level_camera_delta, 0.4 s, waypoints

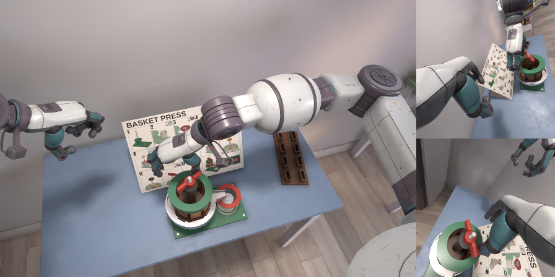R -73 731 379, -1 100 1, -100 -1 -2, 81, tips 20 9 153, 30 110 155, 5 110 155. L -302 599 383, 2 100 0, -63 1 -78, 23, tips 24 -28 133, 25 -88 135, 8 -54 93. Base. Camera 1018, 2 83 56, 100 -3 0

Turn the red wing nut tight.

R514500449493500501504t500497499i500500500m500500500 L500500500500500500501t500501500i500500500m500500500 B500500500
